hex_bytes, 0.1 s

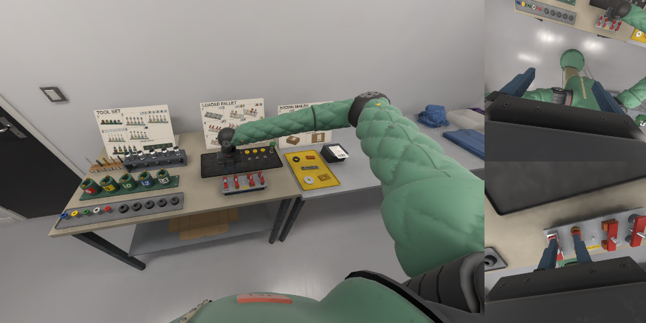R -60 630 558, 0 100 0, 98 0 18, 31. L -318 -129 225, 0 100 0, 98 0 17, 110. Base. Head -10 45. Camera 741, 0 71 70, 100 0 0

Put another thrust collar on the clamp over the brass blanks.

8E58C784D800800800AF2807804801800800800000800800800800800
